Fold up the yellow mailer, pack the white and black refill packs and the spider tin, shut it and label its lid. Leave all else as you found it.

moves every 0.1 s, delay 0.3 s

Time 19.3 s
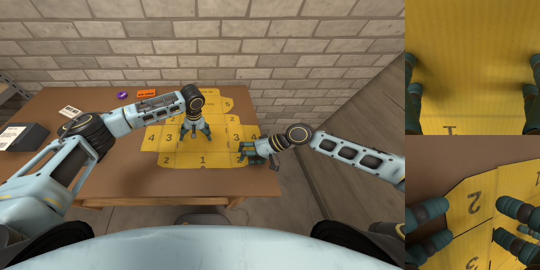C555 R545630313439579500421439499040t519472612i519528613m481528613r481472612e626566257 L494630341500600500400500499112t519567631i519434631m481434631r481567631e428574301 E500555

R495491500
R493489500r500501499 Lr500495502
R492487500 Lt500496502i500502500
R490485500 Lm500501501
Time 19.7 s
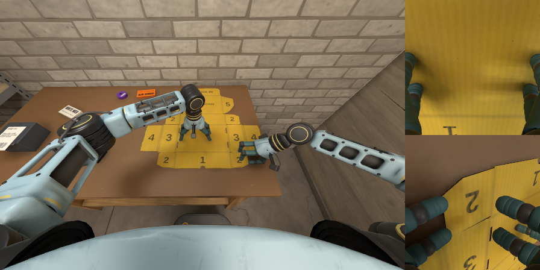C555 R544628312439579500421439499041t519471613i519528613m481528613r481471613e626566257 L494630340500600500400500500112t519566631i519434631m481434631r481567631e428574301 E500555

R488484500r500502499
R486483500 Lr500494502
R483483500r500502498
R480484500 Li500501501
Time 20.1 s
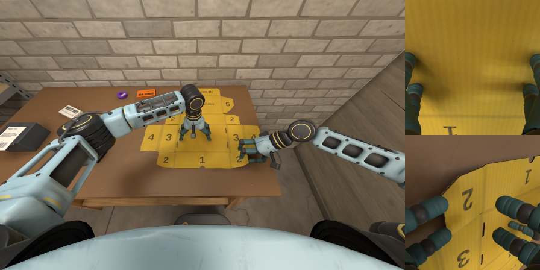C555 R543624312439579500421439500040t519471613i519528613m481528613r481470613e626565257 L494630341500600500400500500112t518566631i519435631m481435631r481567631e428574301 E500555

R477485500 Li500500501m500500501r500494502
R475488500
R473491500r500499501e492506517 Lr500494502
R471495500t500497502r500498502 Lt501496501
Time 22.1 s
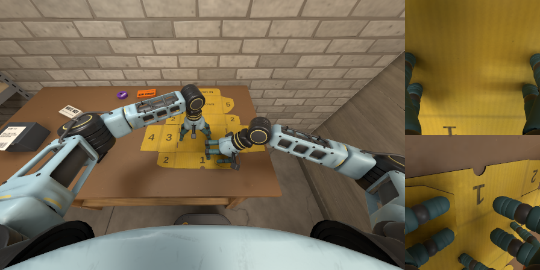C555 R512626312438579499421438499038t519472613i519527612m481527612r481473612e612580276 L495630340500600500400500500112t519566631i519434631m481434631r481566631e429574301 E500555

R538454500r500499501
R546460500
R552471501 Lt501496501m500501501
R555484507
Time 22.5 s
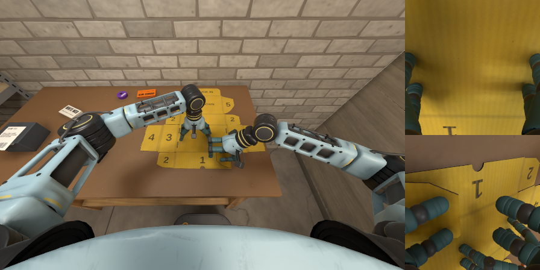C555 R516620312438579500421438499040t519472612i519528612m481528612r481472612e616576274 L495630340500600500400500500112t518566632i519434631m481434631r481566631e429574301 E500555

R555497518 Lr500495502
R553506529
R551511536 Lt501497500
R549513538
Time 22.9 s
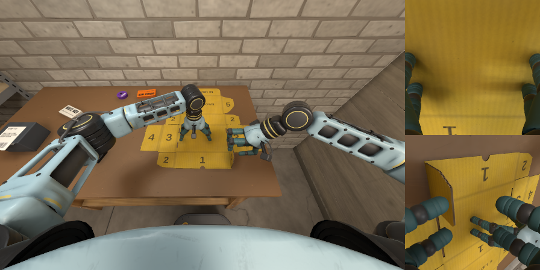C555 R533609313438579500421438499040t519472612i519528612m481528612r481471613e624566263 L495630340500600500400500500112t519566631i519434631m481434631r481566631e429574301 E500555

R549514540
R548515539e494505513 Lt500497501
R547515539 Lm500501500
R538522532 Lt500497502
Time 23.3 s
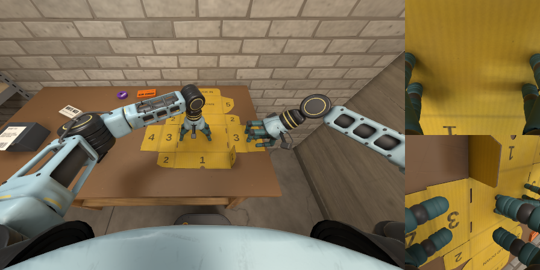C555 R551611324438578499422438499040t519472612i519528612m481528612r481471613e626564260 L495630340500600501400500500112t519566631i519434631m481434631r481566631e429574301 E500555

R523532522
R509539511 Li500500501
R500537504
R497527501
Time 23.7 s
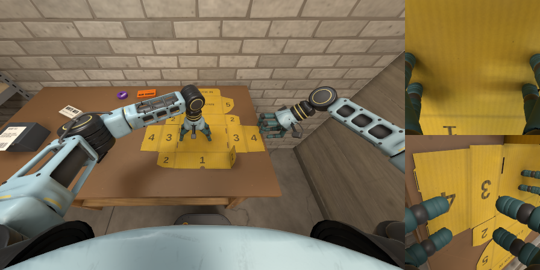C555 R566617337438578499422438499040t519472612i519528612m481528612r481471613e623567265 L495630340500600501400500500112t519566630i519434631m481434631r481566631e429574301 E500555

R498514500 Lr500495503
hold
Li500500499
Lr500495502
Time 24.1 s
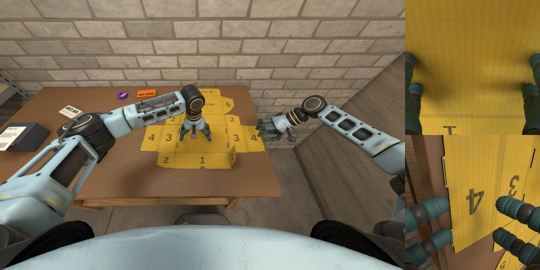C555 R569629340438578499422438499040t519472612i519528612m481528612r481471613e621571268 L495630340500600500400500500112t519566631i519434632m481434631r481566631e429574301 E500555

hold
R499501499
R496501498500501500500t500499501 Lr500495501
R493501497
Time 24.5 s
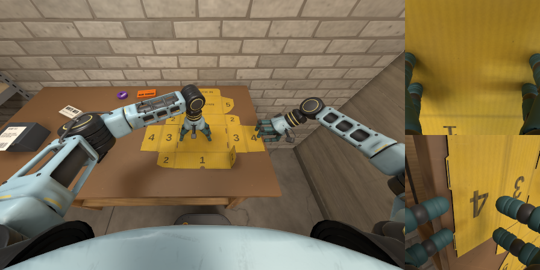C555 R568630340438579499421438499040t519472612i519528612m481528612r481472612e621572268 L495630340500600501400500500112t519566631i519434631m481434631r481566632e429574301 E500555

R490501497
R490501498r500498500
R492500499r500498501
Rt500498501
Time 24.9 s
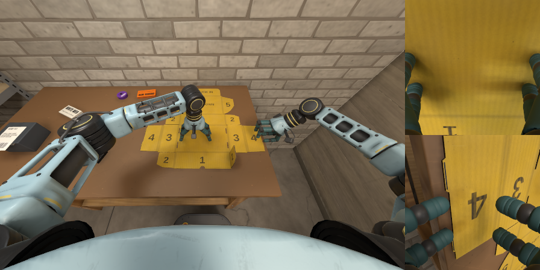C555 R567630340439579500421439500040t519472612i519528612m481528612r481472612e621572267 L495630340500600501400500500112t519566631i519434631m481434631r481566631e429574301 E500555

R495499499r500498501
R495498499 Li500499501
R495497499
R495495499
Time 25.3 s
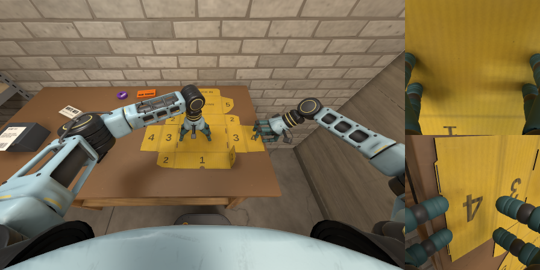C555 R566630339439579500421439500040t519472613i519528612m481528612r481471613e620572268 L494630340500600501400500500112t519566631i519434631m481434631r481566631e429574301 E500555

R494492499r500500499 Li500499500
R493489499
R491486499500500501500t500501499 Li500499499
R489485499r500501498
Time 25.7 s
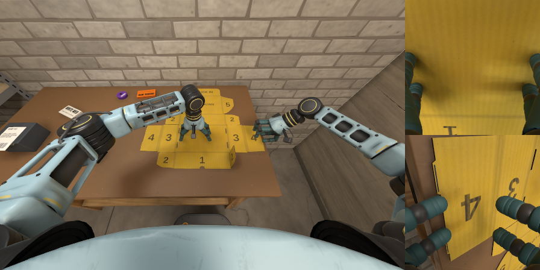C555 R566629339439579500421439500042t519470614i519528612m481528612r481470614e621571267 L494630340500600500400500500112t519566631i519434632m481434631r481566631e428574301 E500555

R487483499
R484483500t500501499r500501498 Lr500494502
R481483500r500501498
R478484500
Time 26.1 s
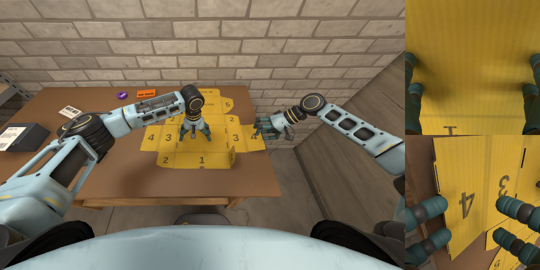C555 R564624339439579501421439500041t519471613i519528612m481528612r481471613e621570267 L494630340500600500400500500112t519566631i519434631m481434631r481567631e428574301 E500555

R476485499 Lt500496502i500498499m500499500
R473487499r500499500
R471490499t500498502e495500510
R470492500t500497503r500498502
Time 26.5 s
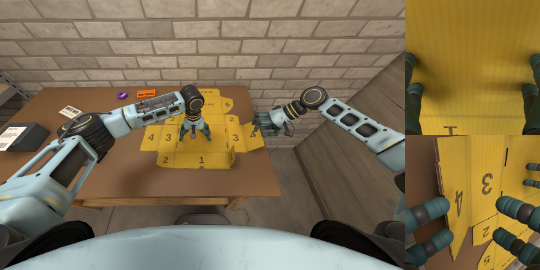C555 R560618340439580501420439500039t519473611i519528612m481528612r481473611e621569268 L494630340500600500400500499112t519566631i519434631m481435631r481566631e428574301 E500555

R472496500t500496503r500497502
R478498501t500495504r500496503 Lt500497501
R491494509 Lr500496502
R504489520t500494504r500495503
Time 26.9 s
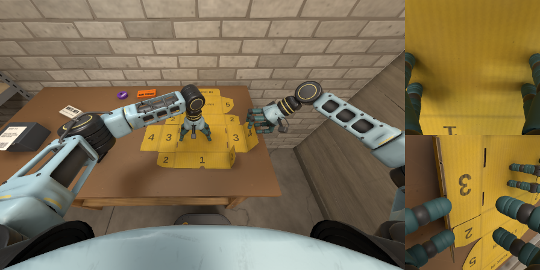C555 R553613340439579501421439500037t519475610i519528612m481528612r481474610e620568271 L494630341500600501400500499112t519566632i519434631m481434631r481565631e429574301 E500555

R506491536r500496503
R502496549t500499500 Lt500498500
R497500556t500502498r500500499 Lr500496501
R495505557
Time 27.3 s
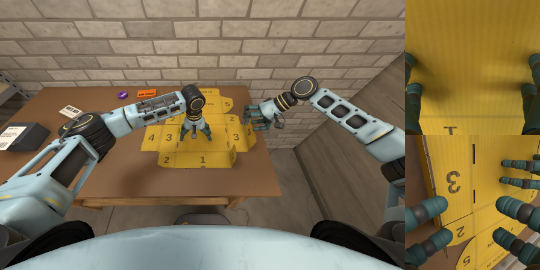C555 R551610344439579500421439500042t519470614i519528612m481528612r481471613e618569274 L495630341500600501400500499112t519565632i519433630m481433631r481565631e429574301 E500555

R495516544r500502499 Li500501501r500497501
R494529527 Lm500501500
R494539512e482509510
R494543504
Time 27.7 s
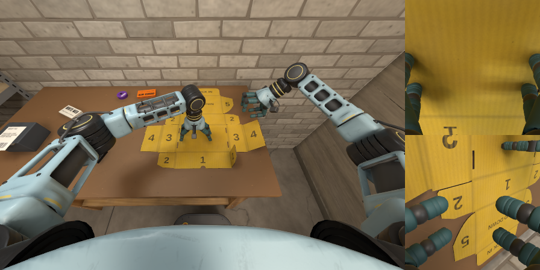C555 R550611362438578499422438500041t519471613i519528612m481528612r481471613e607570287 L495630340500600501400500499112t519565631i519433630m481433631r481565631e429574301 E500555

R495539501
R495531500 Lt500499501i500502501m500501501
R497520499 Lr500497501
hold
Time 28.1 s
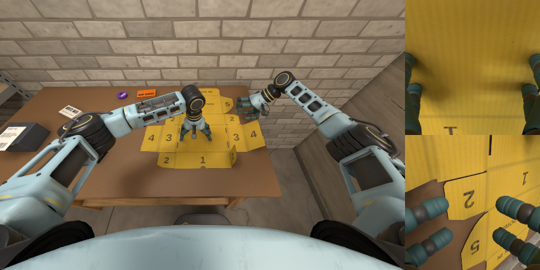C555 R548624367438578500422438500040t519472613i519528612m481528612r481472613e598573292 L495630340500600501400500499112t519566631i519433631m481434631r481566631e429574301 E500555

hold
Rr500499500
Lm500501500
Li500502500
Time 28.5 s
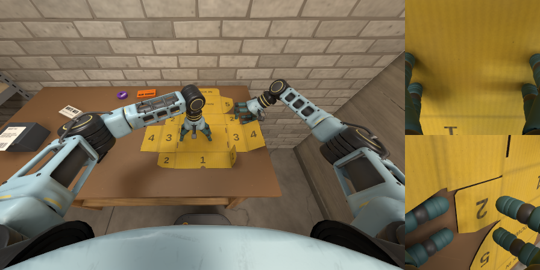C555 R548630367438579500421438500040t519472612i519528612m481528612r481472613e596576292 L495630340500600501400500499112t519566631i519433631m481434631r481566631e429574301 E500555

R497501501t500499501r500498500
R492500503500499500500
R488500504500498500500 Li500502501
R487500503r500498501
R489500501t500498501
Li500503501
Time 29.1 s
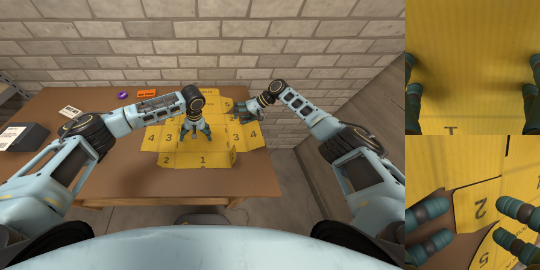C555 R546630367438579500421438500040t519472612i519528612m481528612r481472612e595576293 L495630340500600501400500499112t519566631i519434631m481434631r481566631e429574301 E500555

Lm500501501
R495499499
R495497499 Lt500497501r500497502
R495495499t500499501
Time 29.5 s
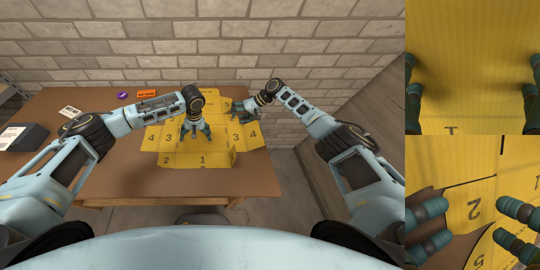C555 R544630368439579499421439499040t518472613i519528612m481528612r481472612e593576294 L495630340500600501400500499112t519567631i519434631m481434631r481566631e429574301 E500555

R495493499 Li500502501
R494490499
R492488499
R491486499t500501499 Lr500496501
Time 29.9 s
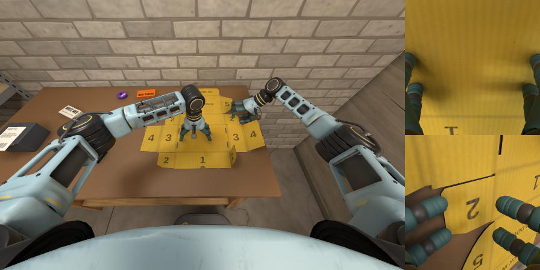C555 R544629368439579499421439499042t519470614i519528612m481528612r481470614e593576294 L495630340500600501400500499112t519567631i519434631m481434632r481567631e428574300 E500555

R489484499r500501499 Lm500500499
R487483499r500501498
R485483499 Li500501501
R482483499t500501499r500501499 Lr500495502
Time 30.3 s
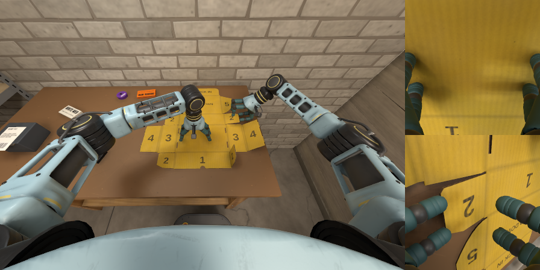C555 R543625368439579500421439499042t519470614i519528612m481528612r481470614e594575294 L494630340500600501400500499112t519567631i519434631m481435632r481567631e428574301 E500555

R479484499r500500499 Lt499496502m500499500
R477486499
R475488499 Lm500499500r500494502
R473492499r500498501
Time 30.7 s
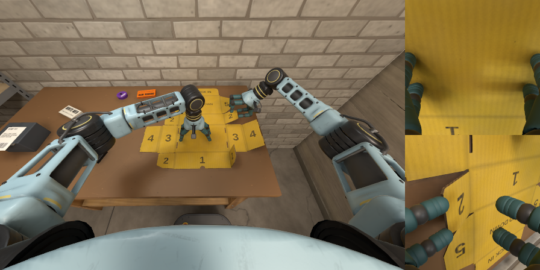C555 R540619368439579499421439499040t519472612i519528612m481528612r481472612e594573295 L494630340500600500400500499112t519567631i519434631m481435631r481567631e428574301 E500555

R471495499t500498502r500497502e491497506 Lm500499500
R469498499t500497503 Lt500496501m500499500
R470503499r500495503 Lm500499500
R470507499t500495504r500494504
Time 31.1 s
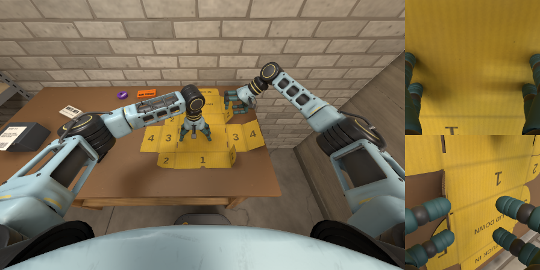C555 R532614368439579499421439499038t519474610i519528612m481528612r481474610e592572297 L495630340500600500400500499112t518566631i519434631m481434631r481566631e429574301 E500555

R472511499t500493504r500493504
R474515499r500492504
R477519499t500491504r500491504
R479519500r500497501
